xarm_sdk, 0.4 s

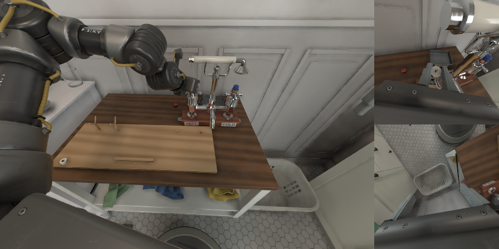R 475 -360 271, 0 0 -100, 0 100 0, 110. L 623 139 188, 82 -21 -53, -24 -97 0, 25. Base. Head 16 44. Camera 130 22 457, 69 20 -70, 27 -96 0
right.set_servo_cartesian([474.5, -360.0, 270.7, 179.8, 0.2, 180.0])
right.set_gripper_position(850)
left.set_servo_cartesian([622.6, 138.8, 188.0, 179.5, -57.8, -13.4])
left.set_gripper_position(192)
base.move(0.0, 0.0, 0.0)
head.move(16.0, 44.2)

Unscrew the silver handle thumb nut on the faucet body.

right.set_servo_cartesian([473.2, -359.8, 271.6, 179.8, 0.2, 180.0])
left.set_servo_cartesian([620.2, 137.9, 188.9, 179.6, -57.8, -1.5])
left.set_gripper_position(292)
base.move(-0.3, 0.0, 0.1)
